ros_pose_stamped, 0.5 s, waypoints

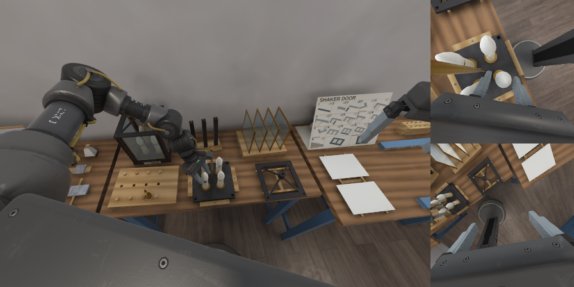R 429 -310 505, 0 0 -100, 0 -100 0, 110. L 420 142 133, -12 -40 -91, -96 28 0, 45. Base. Head 14 52. Camera 125 17 773, 60 15 -79, 25 -97 0
right_pose: {position: {x: 0.4287, y: -0.3099, z: 0.5054}, orientation: {x: -1.000, y: 0.000, z: 0.001, w: 0.001}}
right_gripper: {position: 0.1100}
left_pose: {position: {x: 0.4199, y: 0.1419, z: 0.1334}, orientation: {x: 0.588, y: -0.780, z: 0.126, w: 0.172}}
left_gripper: {position: 0.0454}
base: {forward: 0.0000, left: 0.0000, turn_left: 0.000}
head: {pan: 0.249, tilt: 0.907}

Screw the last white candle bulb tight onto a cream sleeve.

right_pose: {position: {x: 0.4274, y: -0.3087, z: 0.5062}, orientation: {x: -1.000, y: 0.000, z: 0.000, w: 0.000}}
left_pose: {position: {x: 0.4165, y: 0.1421, z: 0.1334}, orientation: {x: 0.907, y: -0.363, z: 0.200, w: 0.083}}
base: {forward: 0.0002, left: 0.0000, turn_left: 0.000}
head: {pan: 0.244, tilt: 0.906}
